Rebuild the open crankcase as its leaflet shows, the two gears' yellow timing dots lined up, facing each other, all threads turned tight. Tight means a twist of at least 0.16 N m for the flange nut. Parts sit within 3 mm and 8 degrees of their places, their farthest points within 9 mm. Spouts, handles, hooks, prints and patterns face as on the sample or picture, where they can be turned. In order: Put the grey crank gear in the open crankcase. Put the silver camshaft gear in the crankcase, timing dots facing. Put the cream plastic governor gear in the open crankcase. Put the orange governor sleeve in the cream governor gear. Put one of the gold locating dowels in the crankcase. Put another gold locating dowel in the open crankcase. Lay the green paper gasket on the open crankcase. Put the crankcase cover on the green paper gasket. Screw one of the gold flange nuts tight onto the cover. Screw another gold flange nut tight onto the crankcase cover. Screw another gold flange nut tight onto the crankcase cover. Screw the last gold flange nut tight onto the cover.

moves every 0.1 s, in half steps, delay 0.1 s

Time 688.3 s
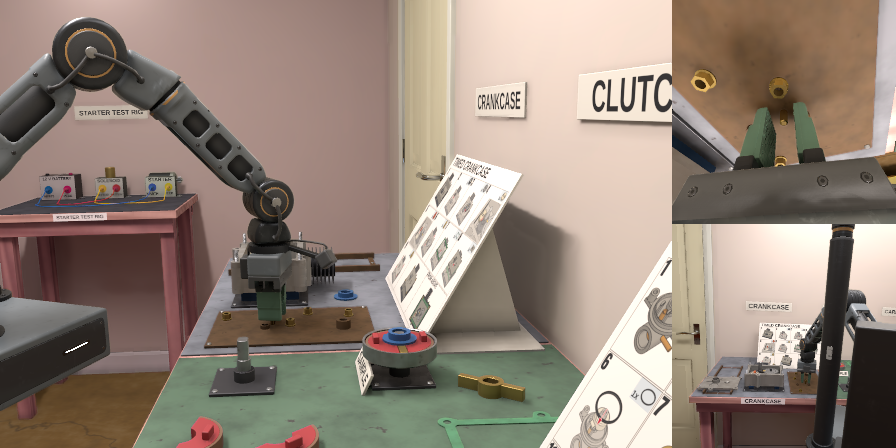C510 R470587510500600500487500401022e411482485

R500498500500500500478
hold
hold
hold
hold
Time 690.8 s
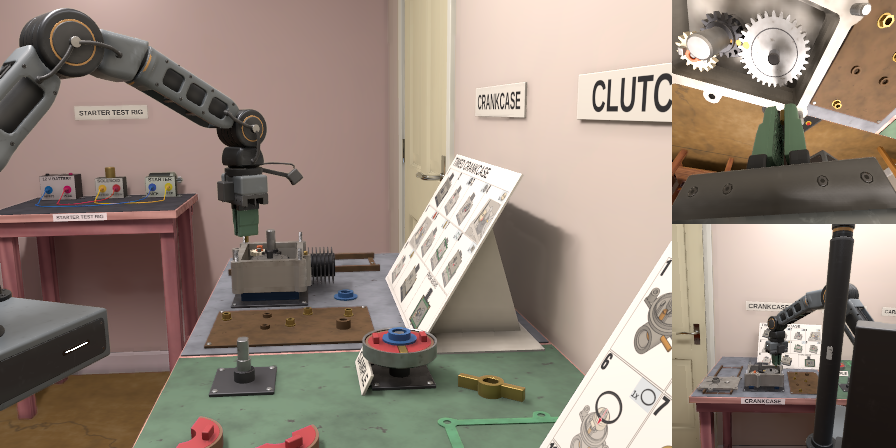C510 R453559555501600500561499420006e397478501

R474502565502466501500
R480508550502474501500
R485516537500482500500
R491520518501490498500
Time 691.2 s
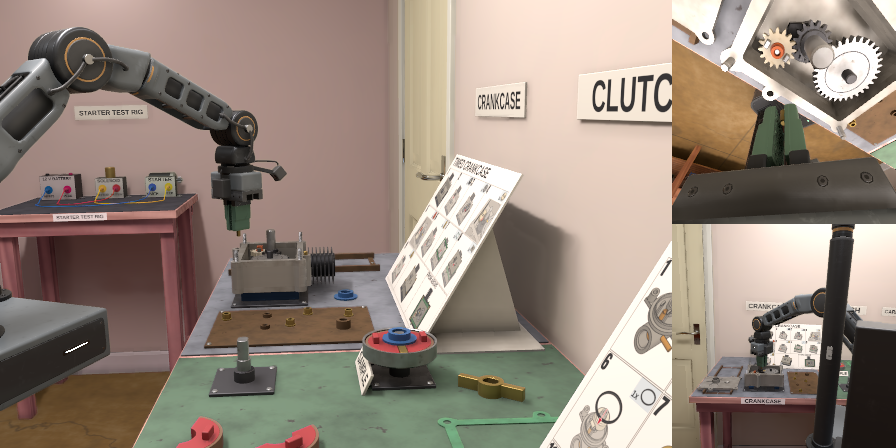C510 R447560568500600500578500437006e396483507

R497520508
R499514502
R500508500
hold
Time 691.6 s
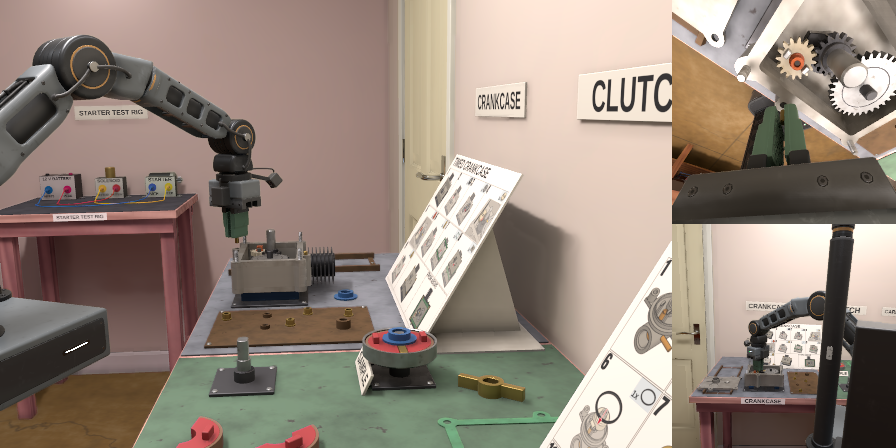C510 R447564570501600501579500439006e396484508

hold
hold
R500506500
R500510500
R500514500
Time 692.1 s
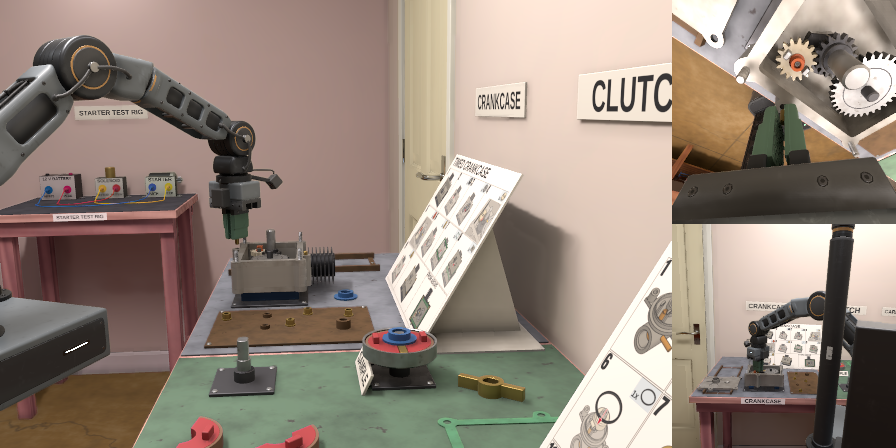C510 R447565570501600501579500439006e397485509

R500514500
R500514500
R500514500
R500516500
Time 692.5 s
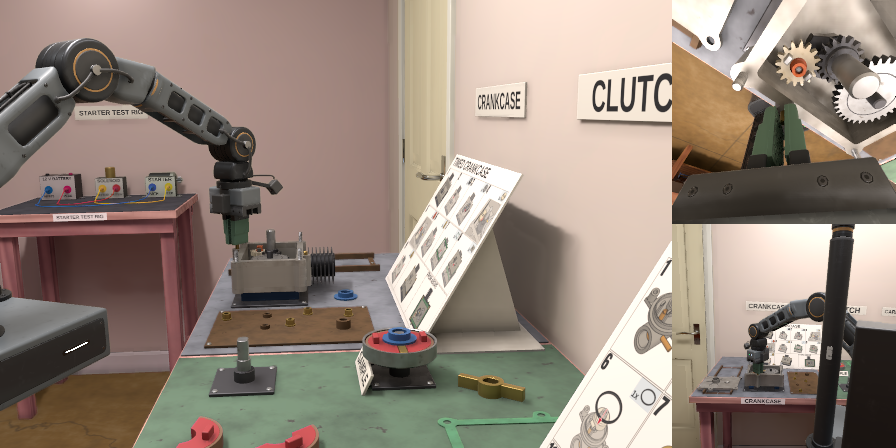C510 R447567570501600501579500439006e397486509

R500520500
R500524500
R500524500
R501528498
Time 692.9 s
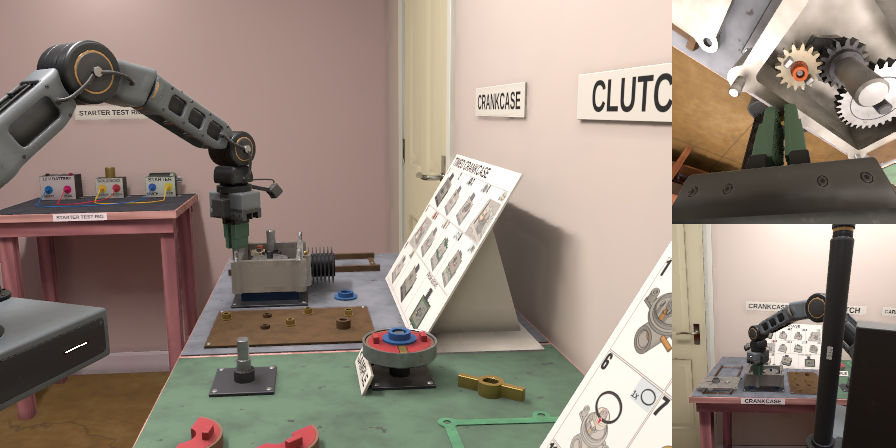C510 R447569570501600501579500439006e398486510

R501532498
R500534500
hold
hold
R500526500
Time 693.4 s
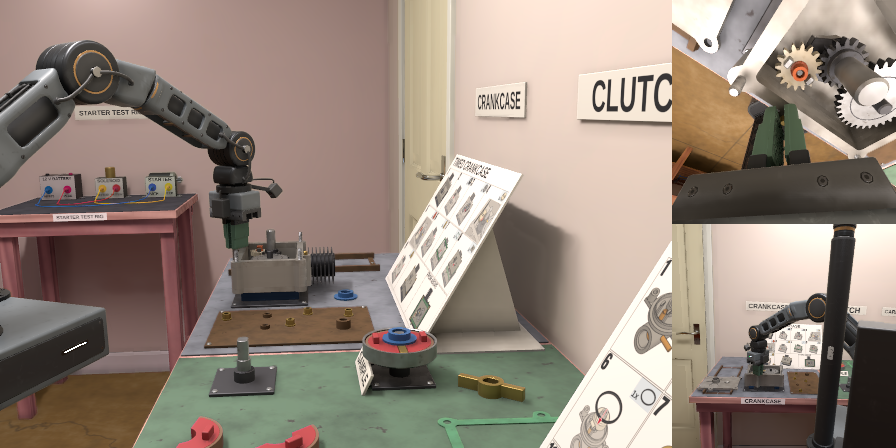C510 R447569570501600501579500439006e398486510

R501518498
R501510498
R500504500499500502510
R500502500499500502507
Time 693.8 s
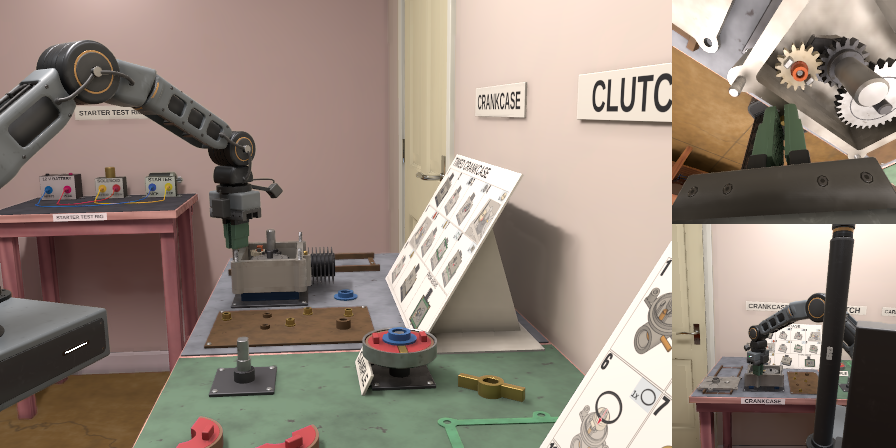C510 R447569570501600501579500439006e397486509

hold
hold
hold
hold
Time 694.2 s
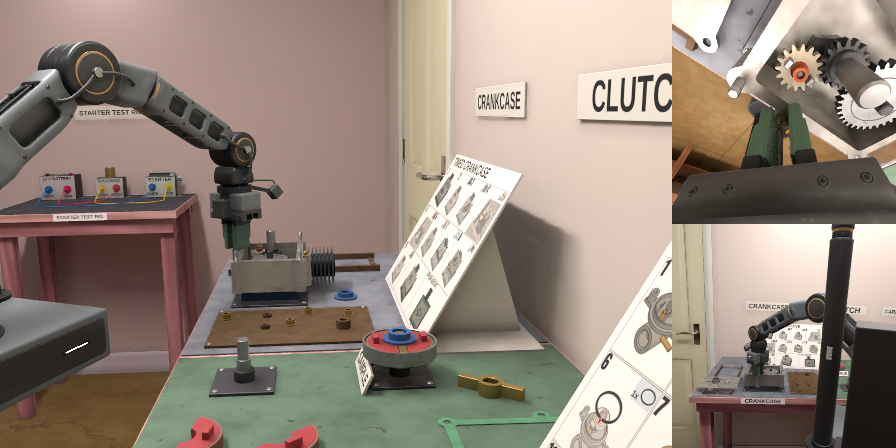C510 R447569570500600501579500439013e398486510

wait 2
R501490498
R501478498
R500460500
R500446500
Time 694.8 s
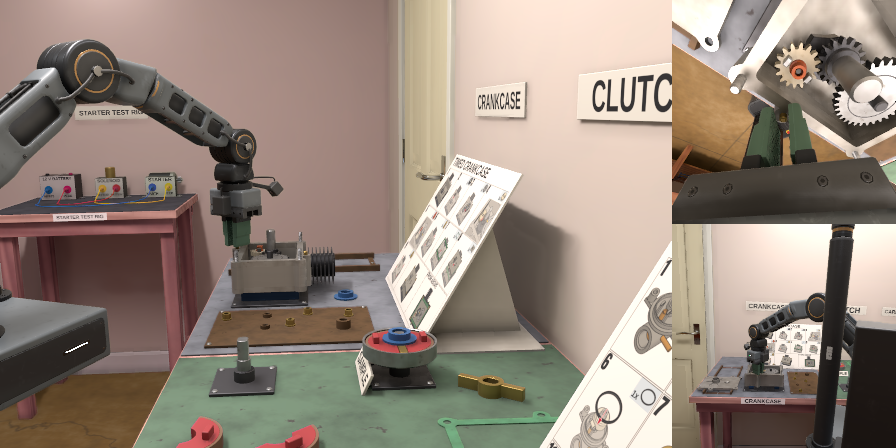C510 R447566570500600501579500439013e397485508

R500438500
R500440500
R500456500
R500474500
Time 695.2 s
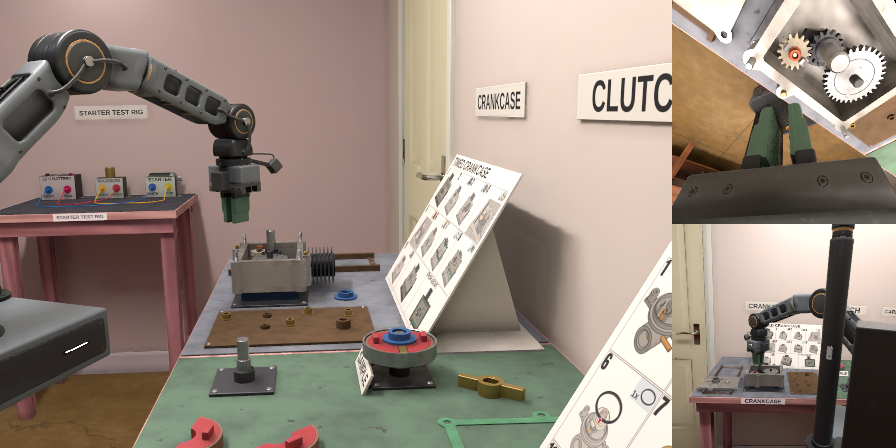C510 R447552570500600501579500439013e395481506

R500490500
hold
R500500500
hold
hold
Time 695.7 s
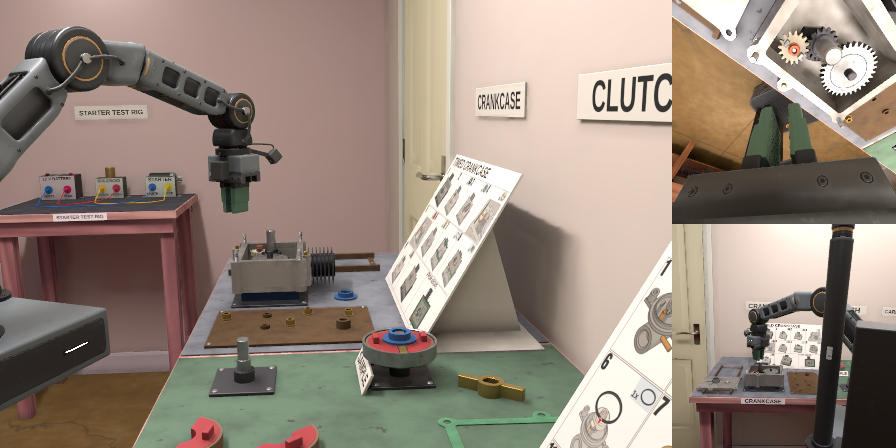C510 R447550570500600501579500439013e395481506

B500500506
B500500517
B500500531
R496500502 B500500542
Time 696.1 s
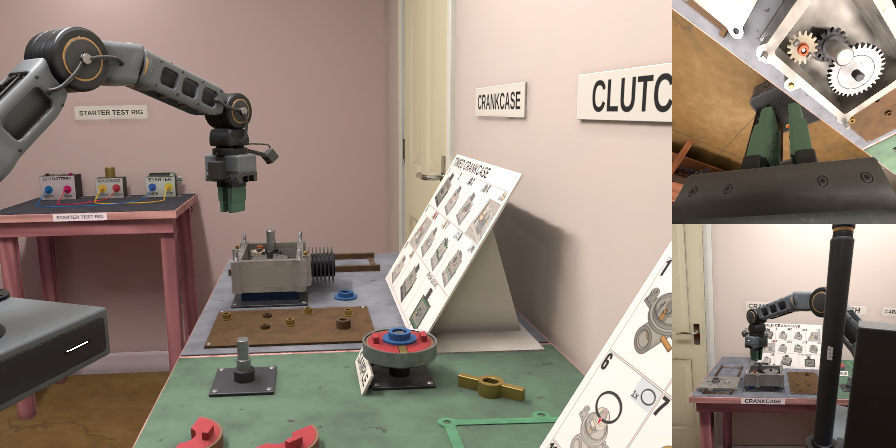C510 R440551576500600501583500444013e393481508

B500500551
B500500559
R500500500500498500500 B500500566
B500500571
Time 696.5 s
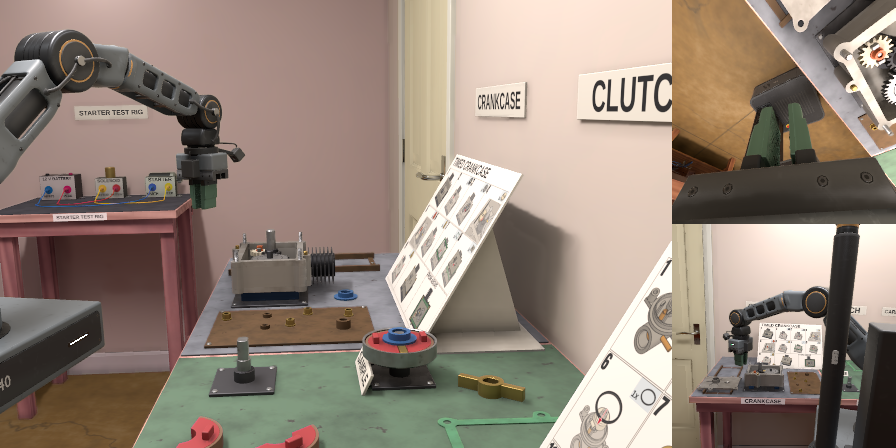C510 R418551592500600501592500461013e385481516

B500500575
B500500578
B500500577
R498500499 B500500575
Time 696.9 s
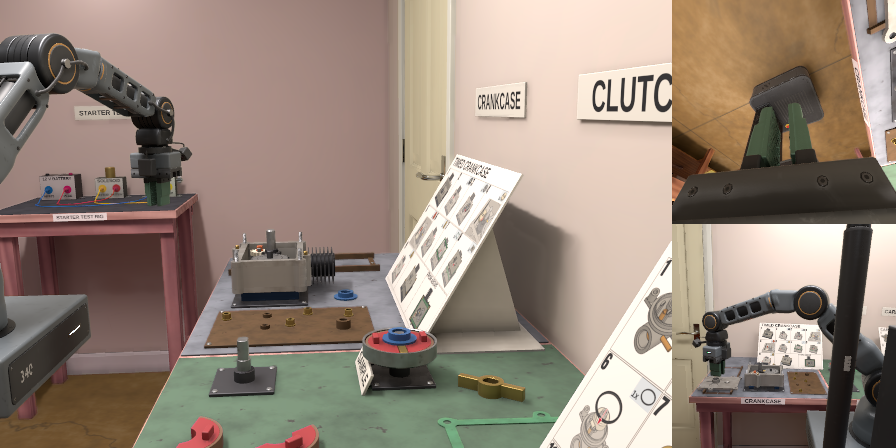C510 R391551604500600501598500481013e373481524

B500500570
R500498500 B500500562
B500500554
R503500500 B500500546
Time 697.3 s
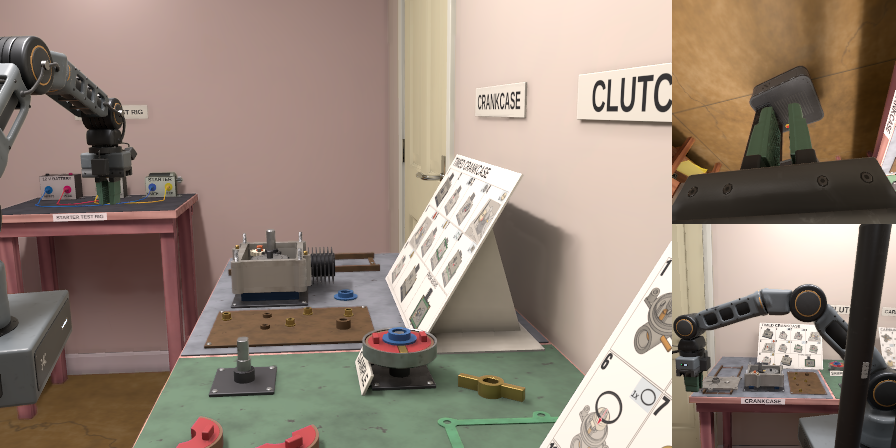C510 R361550611500600501600500502013e361481528

B500500536
B500500524
R503500500 B500500512
R503500500500502500500 B505500499
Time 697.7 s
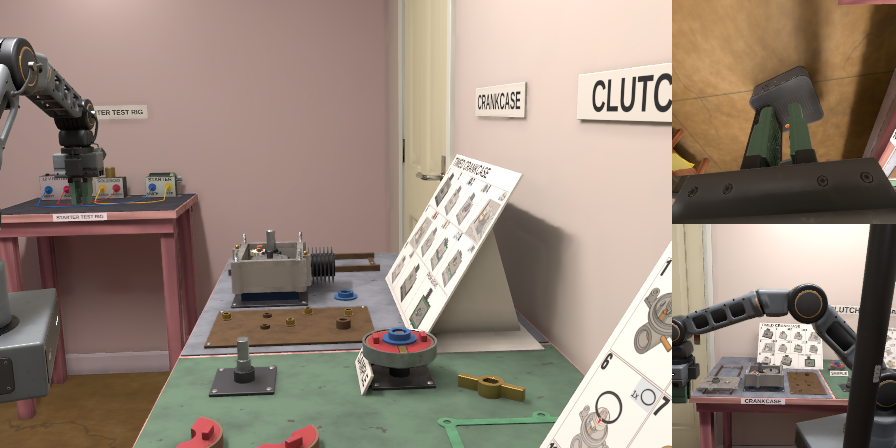C510 R352551611500600501600500509013e357481529

R503500500 B517500486
B532499473
B545498463
R506500499 B552498460
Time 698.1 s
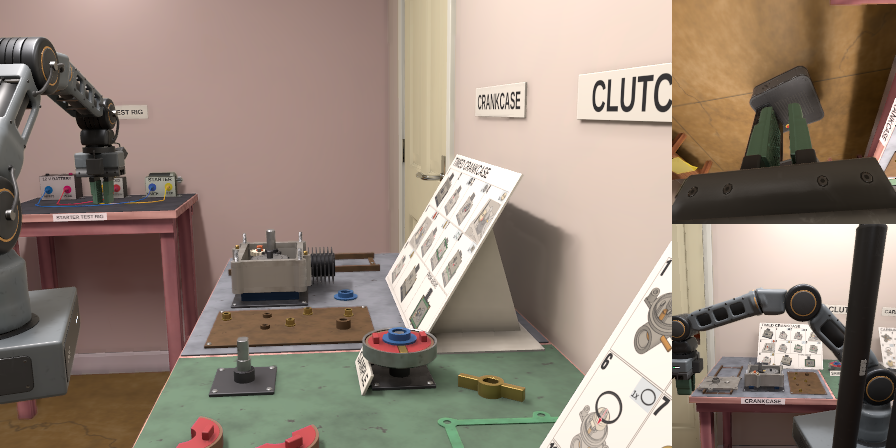C510 R380551615500600501600500499013e373481532

B551498463
B544499467
B531499477
B516500488
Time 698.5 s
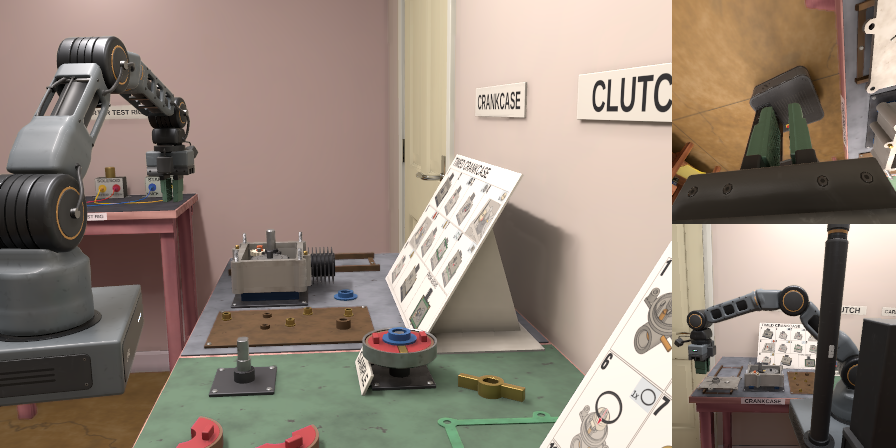C510 R410551617500600501600500490013e398481535

R494498501
hold
hold
hold
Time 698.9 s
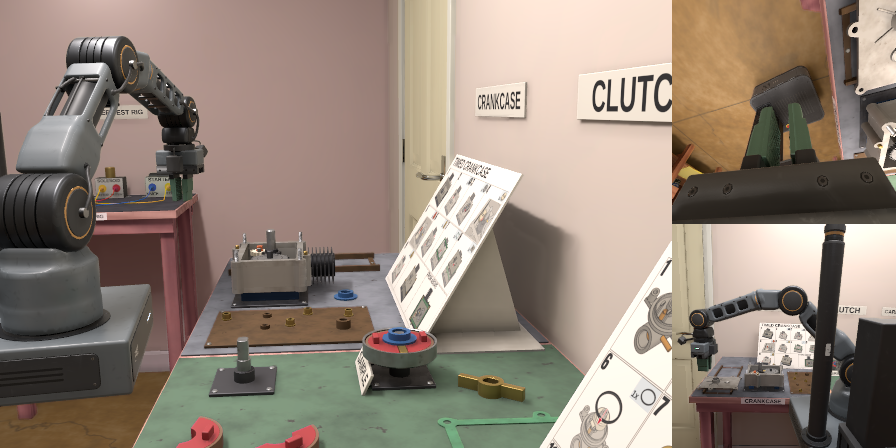C510 R409550617500600501600500490013e399481535

hold
hold
hold
R501492498
R502482497
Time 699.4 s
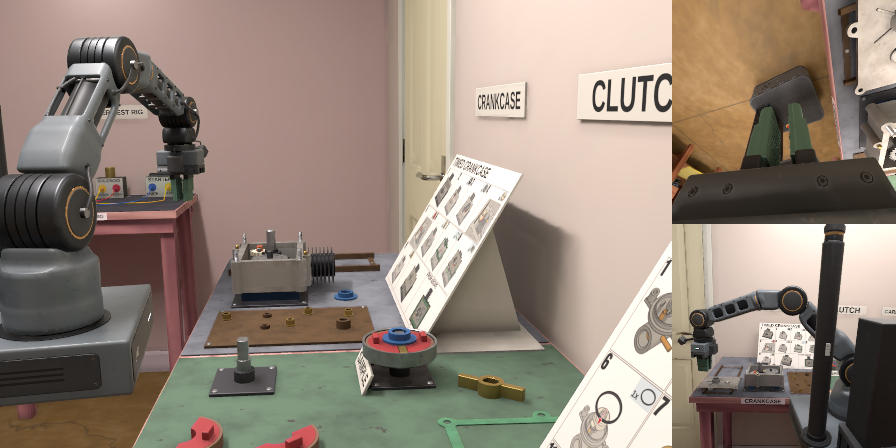C510 R409550617500600501600500490013e399481535

R509472487500502500500
R517470473500506500513
R529478454500510500500
R542490436500514500500
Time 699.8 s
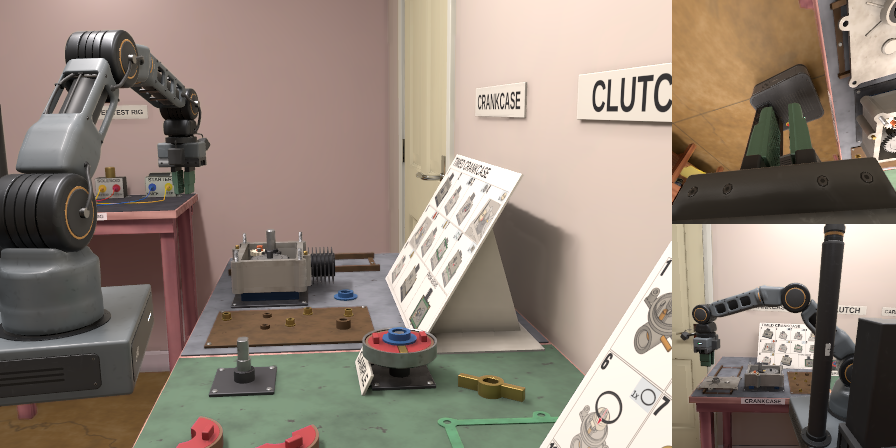C510 R412545613500600501599500487013e400476529

R554498423500518500500
R559500414500518500500
R558498411500518500500
R559498410498520499500
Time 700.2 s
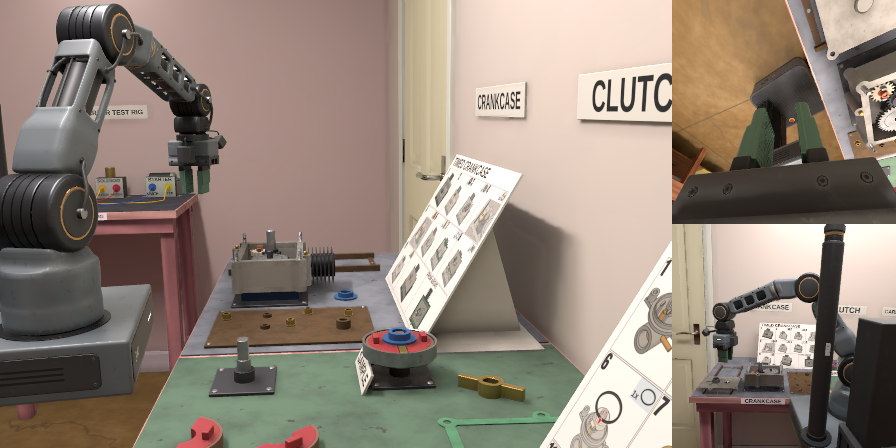C510 R423544595500600501597500475026e402467516

R561500411498520499500
R560500412500520500500
R561500411499520502500
R561500411497518500500
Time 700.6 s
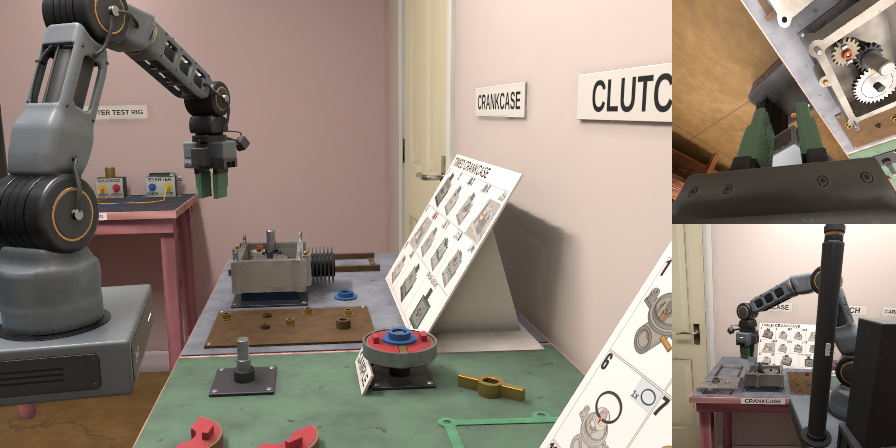C510 R437544575500600501592501460026e403462503

R561500411498518499500
R560498412498518499500
R561498411498520499500
R563500412498520499500
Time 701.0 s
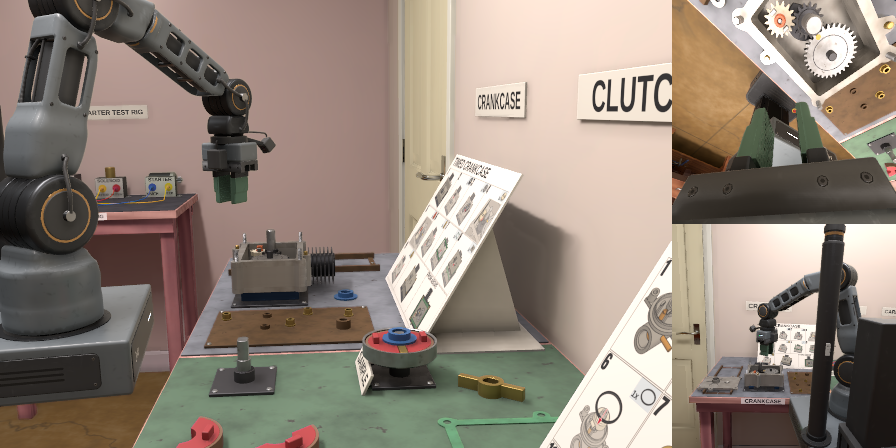C510 R450544556500600501585500447026e403460493

R561500411498520499500
R562500409498520499500
R562500409498518499500
R563500412500518500500
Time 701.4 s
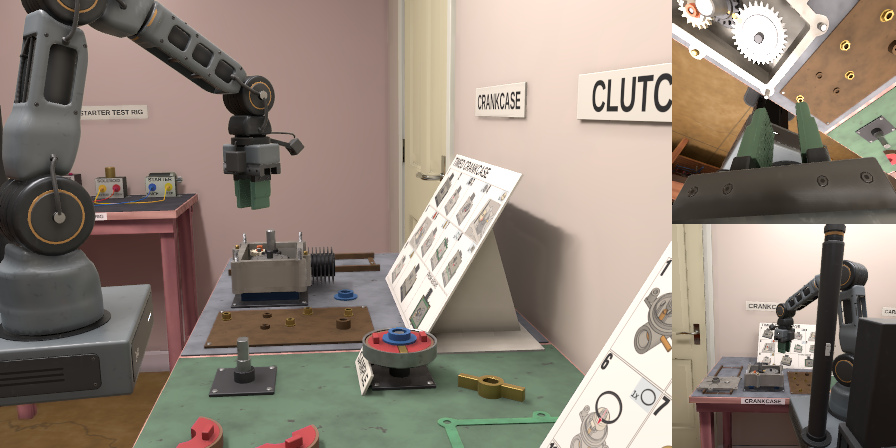C510 R465545533500600500575500434026e403459488

R563498412500520500500
R563498412498520499500
R563500412498518499500
R564500410498518499500
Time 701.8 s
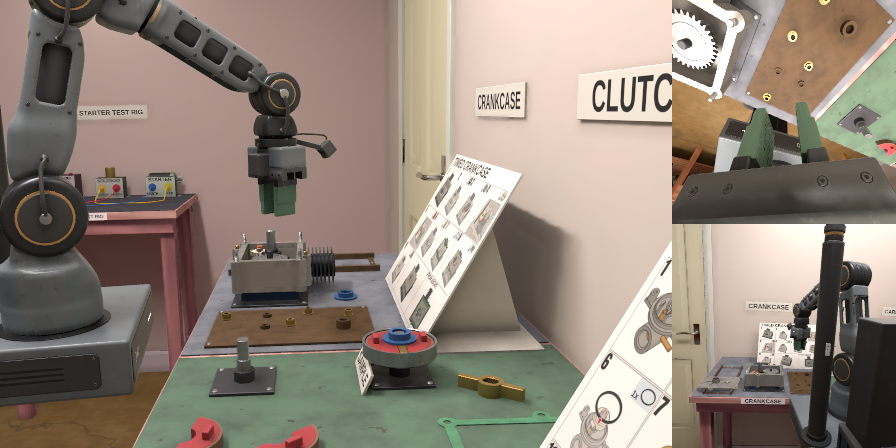C510 R476544516500600501565500424026e406459485

R564500410498520499500
R564500410497520500500
R563500412497518500500
R564500410500518500500
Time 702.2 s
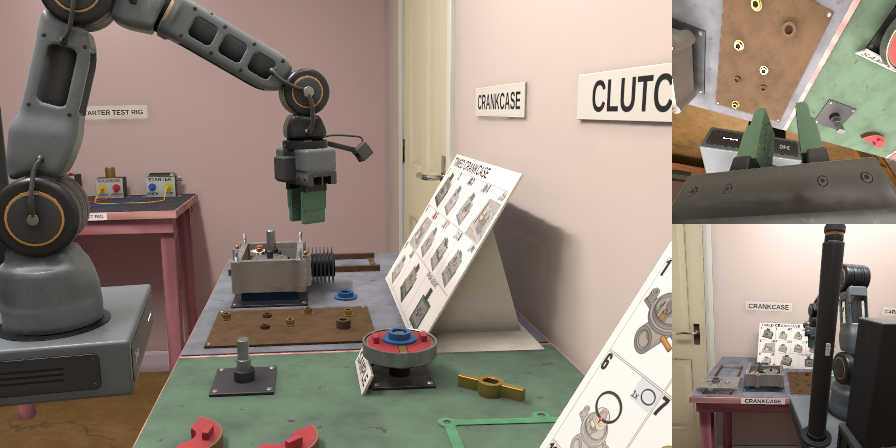C510 R491544494500600500552500415026e414461483

R562500409500520500500
R563500412498520499500
R565500411498520499500
R564500410498520499500
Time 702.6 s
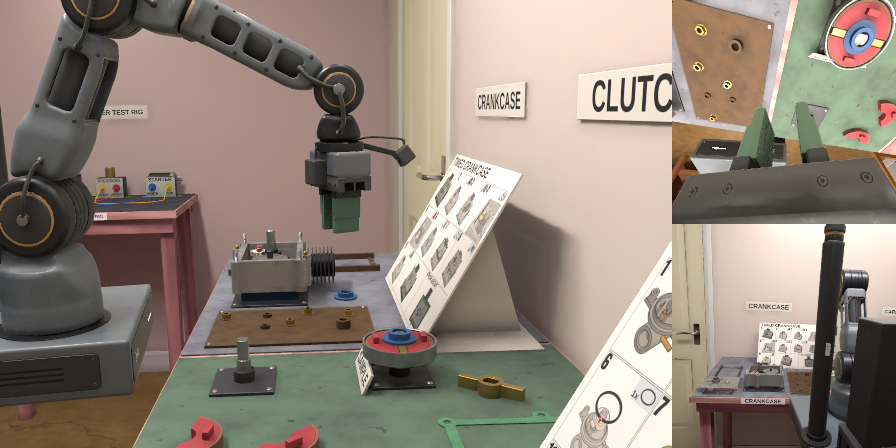C510 R503544477500600500540500409026e425465478

R564500410498518499500
R564500410498518499500
R564502410500520500500
R562502409500520500500
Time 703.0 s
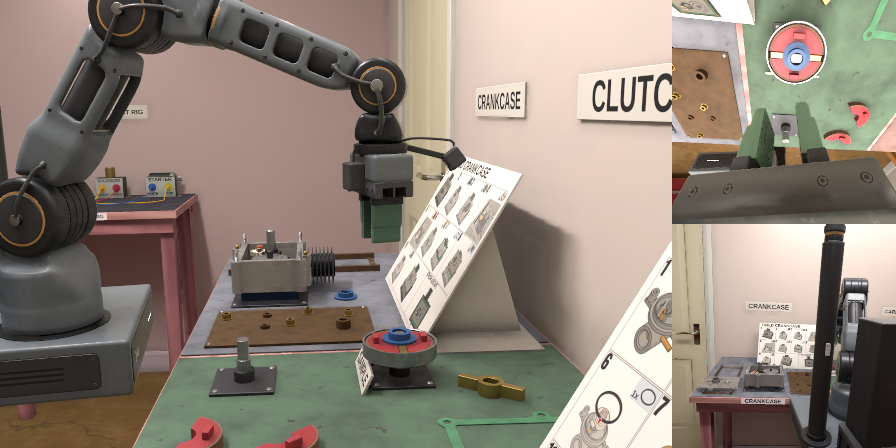C510 R516544457500600500527500404026e438473470

R562502409498520499500
R563506412498518499500
R559520417498518499500
R553536425500516500500
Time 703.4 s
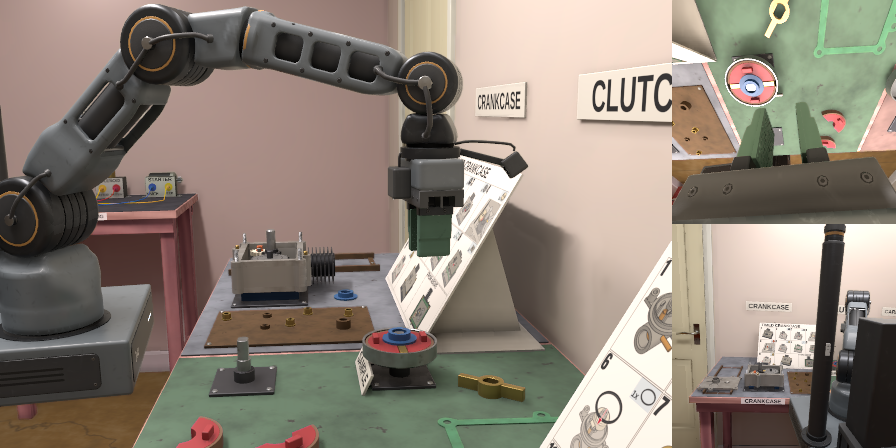C510 R531546435500600500510500401026e451488461

R543552442500512500500
R531564458500510497500
R519572474
R511576486498504499500
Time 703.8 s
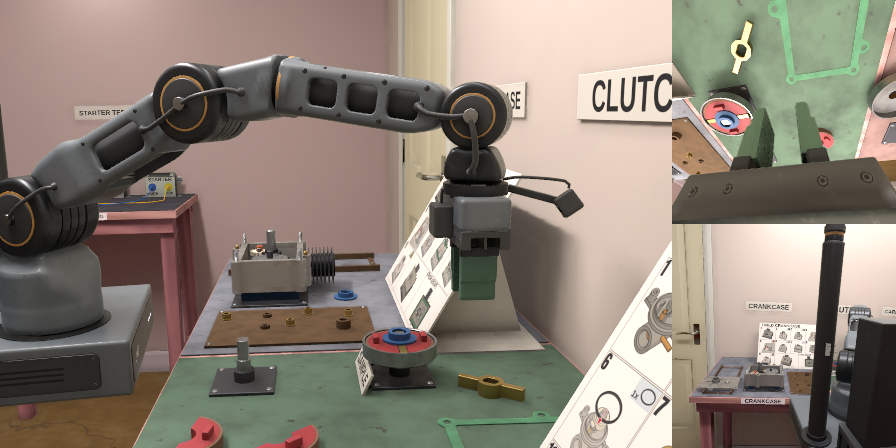C510 R537559424500600500503500400026e459503455

R506578495
R503578500500500500500
R500570500
R500556500
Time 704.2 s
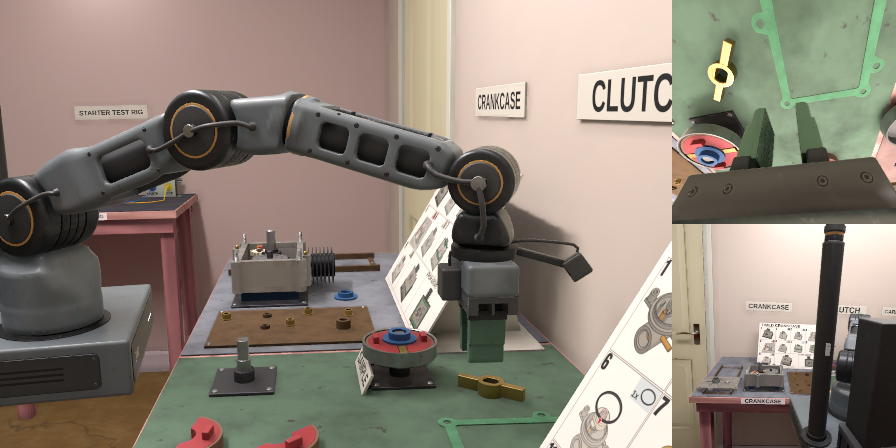C510 R538576424500600500502500400026e461510453

R500538500
R500526500
R500514500
R500508500
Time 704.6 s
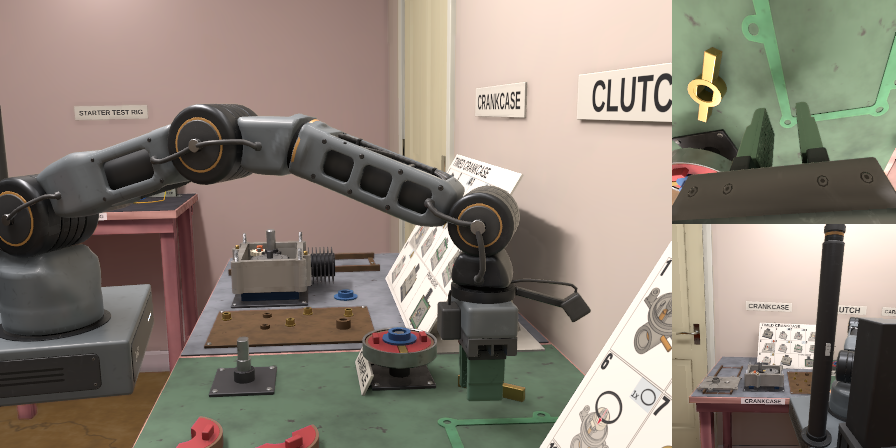C510 R538582424500600500502500400026e462512453

hold
hold
hold
R500506500
R500512500
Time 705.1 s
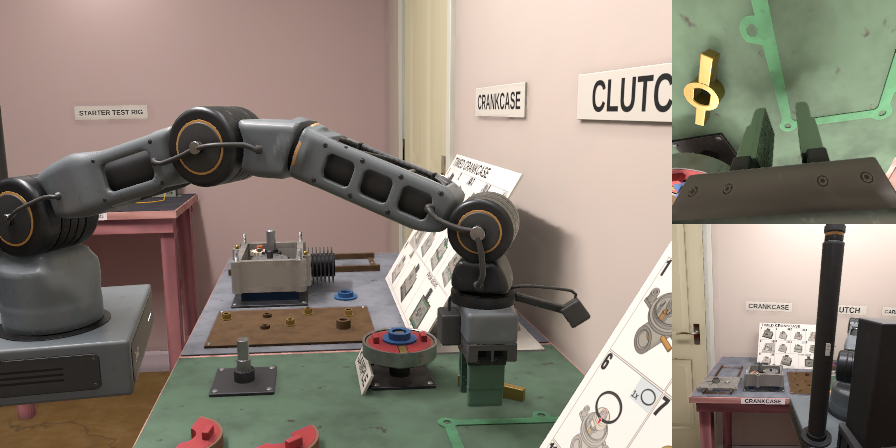C510 R538583424500600500502500400026e462512453

R500522500
R499530502
R499528502
R502522501
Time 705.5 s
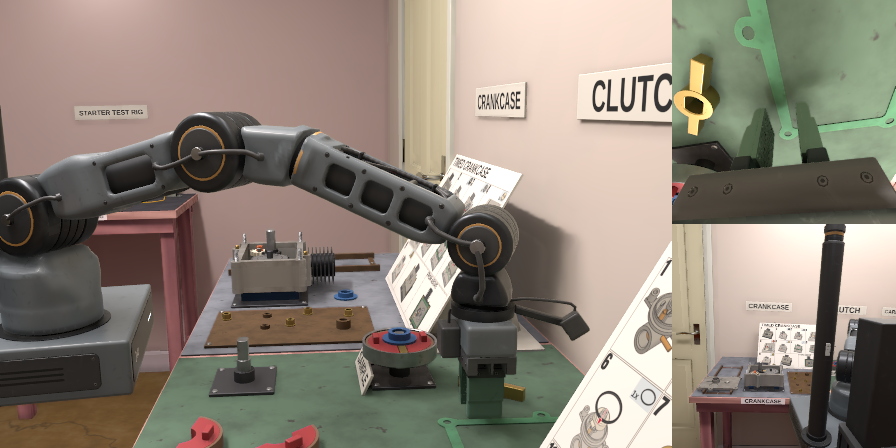C510 R538589424500600500502500400026e463515453

R500514500
R500508500
hold
hold
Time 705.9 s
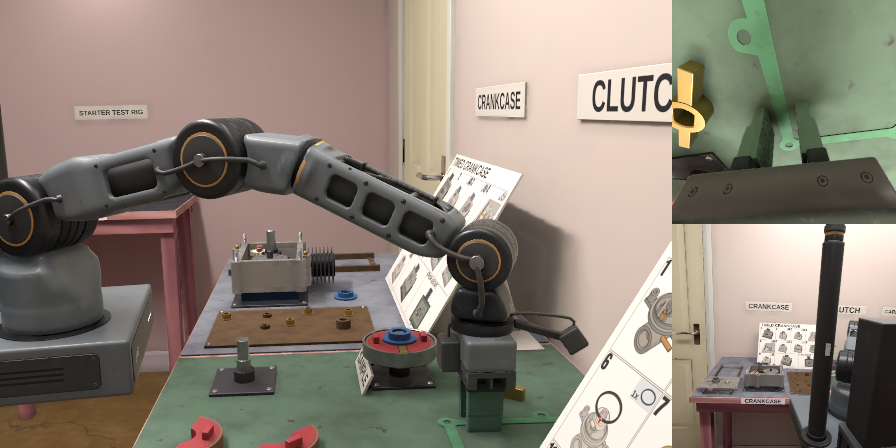C510 R539591424501600500502500400026e463516453

R500502500500500500497
hold
hold
hold
R500502500500500500497
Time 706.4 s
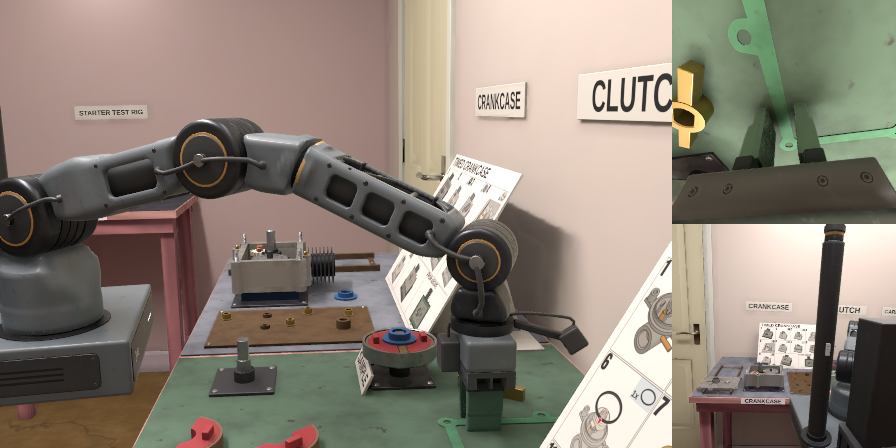C510 R539591424500600500502500400023e463516453

hold
R500502500500500500497
hold
R500502500500500500497
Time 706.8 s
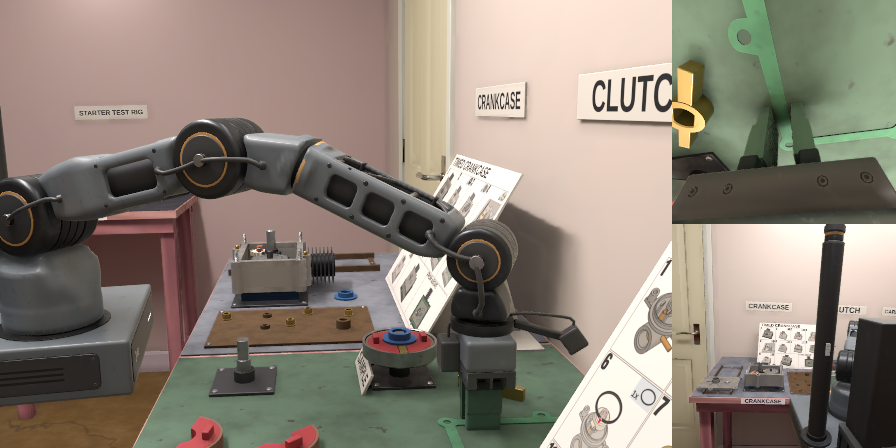C510 R539591424500600500502500400014e463516453

hold
R500502500500500500497
hold
R500502500500500500497
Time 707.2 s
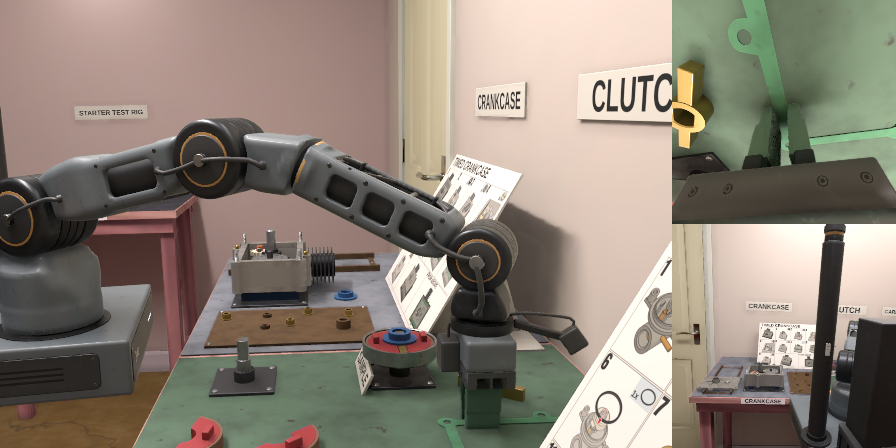C510 R539591424501600500502500400012e463516453

hold
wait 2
R500494500
R500482500
R501462498
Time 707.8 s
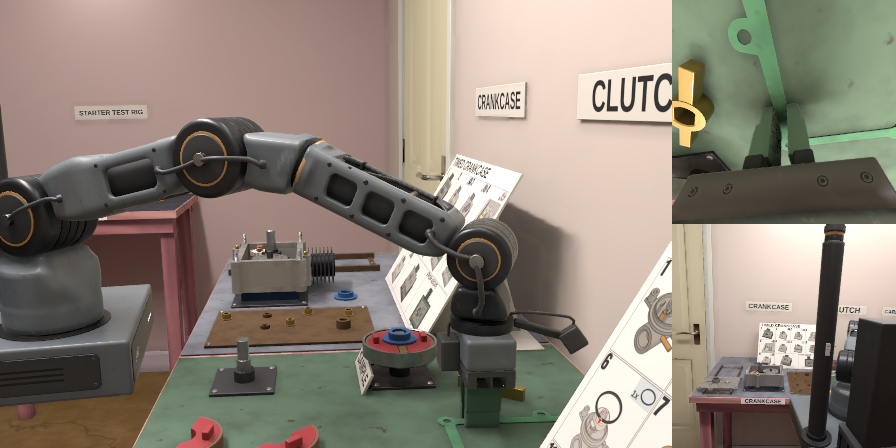C510 R538588424500600500502500400011e463515453

R500446500
R500426500
R500410500
R500398500
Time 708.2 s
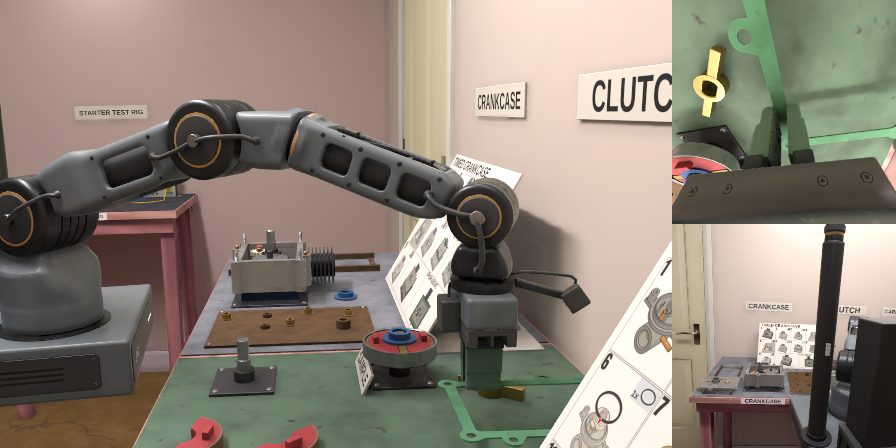C510 R538571424501600500502500400011e461508454

R498398503500498500500
R491398513500494500500
R480406527500490500500
R468422546500484500500
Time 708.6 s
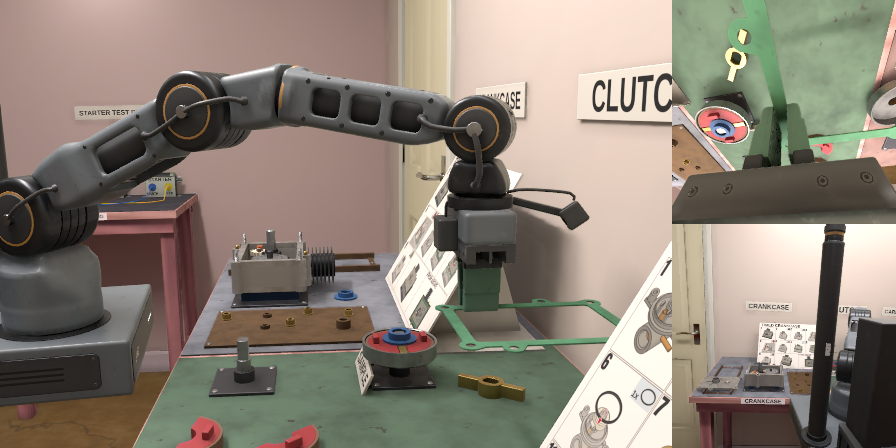C510 R535549428501600500508500400011e456498456

R458442561500478500500
R448466574500474500500
R441484583500470503500
R440494588500468503500
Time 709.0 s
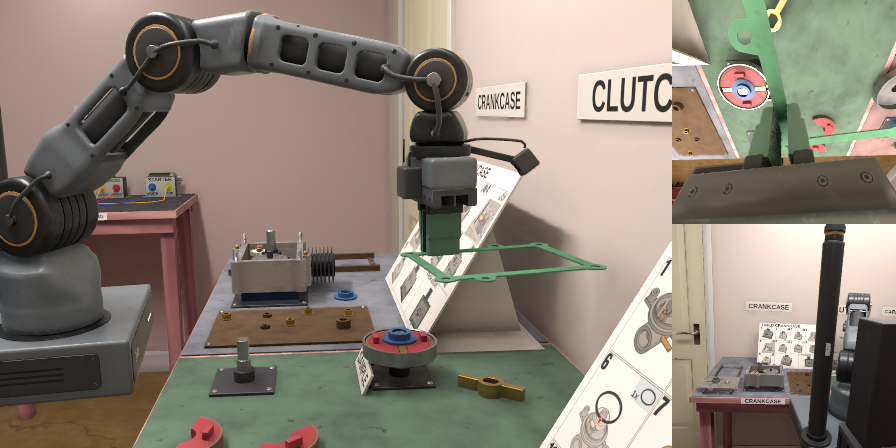C510 R523543445501600500529499404011e444480465

R441498586500470500500
R440500585500470500500
R439500586502468501500
R440500588502468501500
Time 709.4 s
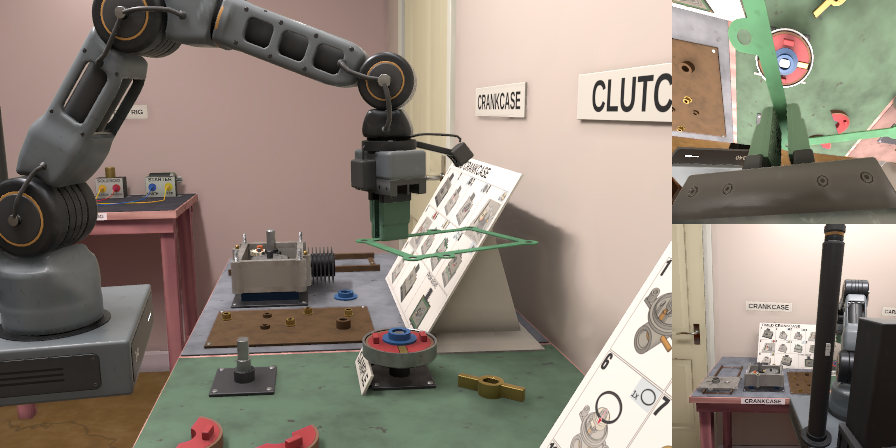C510 R510543464501600500551499414011e432469474

R440500588500468500500
R440500585499470502500
R440500585500470503500
R440500588502468501500
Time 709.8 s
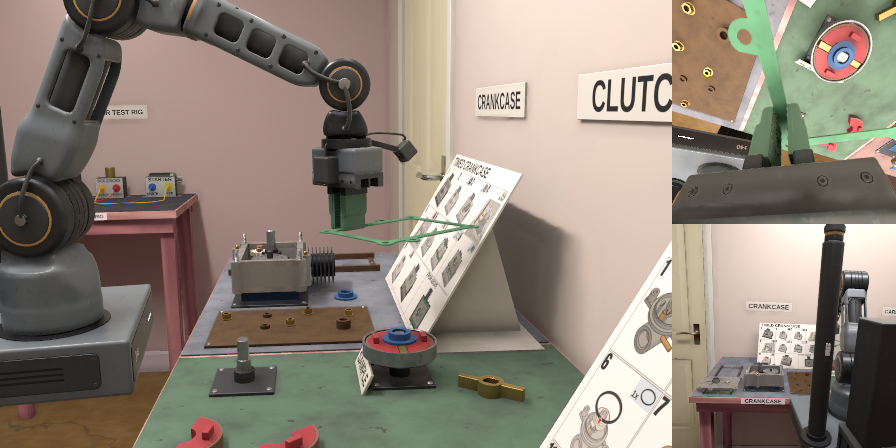C510 R497543484501600499570499428011e420463480

R440500588502468501500
R441498586500470500500
R443498584500470500500
R440500588502468501500
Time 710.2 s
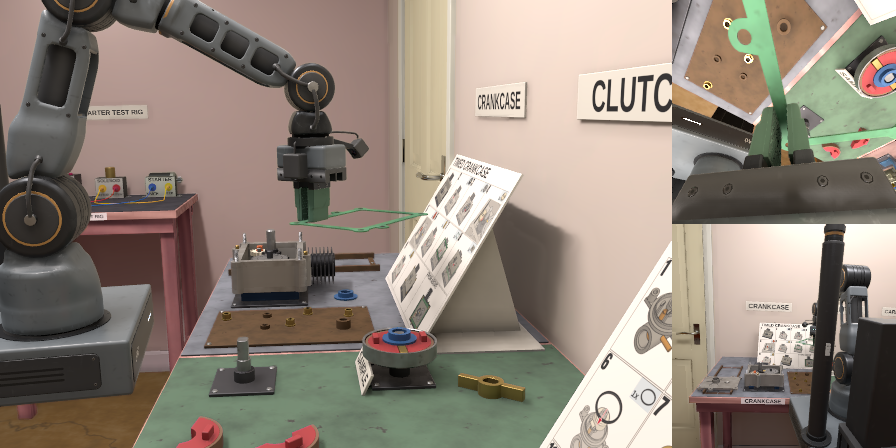C510 R484543503501600499585499447011e409460484

R440500588502468501500
R442500589502468501500
R440498588502468501500
R440500588499468502500
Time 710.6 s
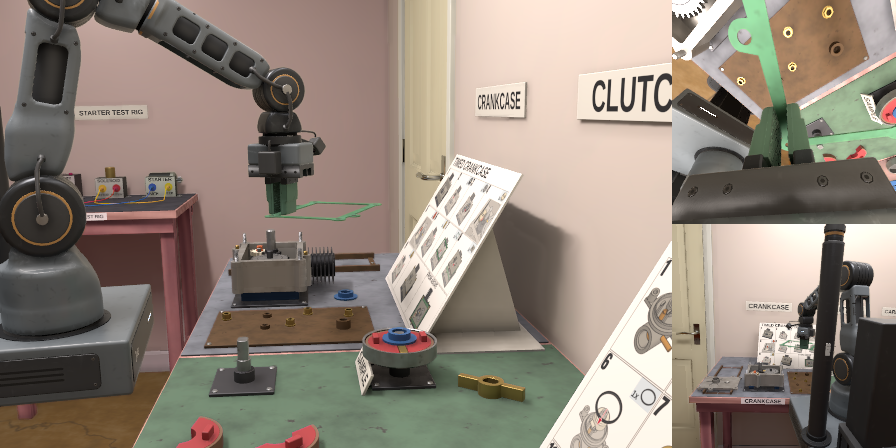C510 R470543522501600500595499469011e403459485

R442500589499470502500
R443500587502470501500
R444498586502470501500
R447498578502472501500
